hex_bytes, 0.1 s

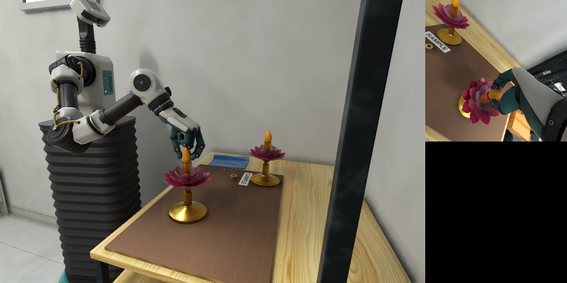R -70 210 640, 1 100 0, 98 -1 -18, 20, tips 10 29 123, 24 63 124, 7 66 124, -9 41 58, -21 40 53. Base. Camera 407, 0 26 97, 100 -1 0

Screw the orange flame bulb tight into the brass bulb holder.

7FC803802800800800F2A8178037FE8008008007FF7EA7FF7F480F7F17FC80D7F6800800800
